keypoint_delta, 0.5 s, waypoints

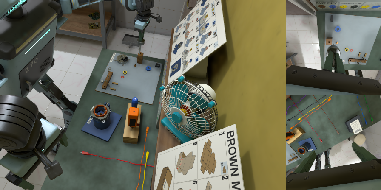R -191 518 155, 0 100 -1, -45 -1 -89, 110. L 56 718 926, 0 100 0, -38 0 -93, 8. Base. Camera 943, 7 81 59, 100 -9 0

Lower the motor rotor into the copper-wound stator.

R500501499499500500499500500 L422477312503501507497501493 B500500500
